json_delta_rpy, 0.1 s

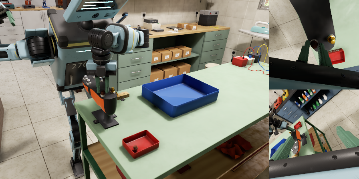R 202 -403 1181, 86 8 -51, -16 -90 -40, 110. L 540 -93 978, 1 0 -100, 49 87 0, 23. Base. Camera 1220 -382 1354, -75 49 -45, 53 85 4

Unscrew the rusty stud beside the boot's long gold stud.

{"left": {"grip": 0.00}}
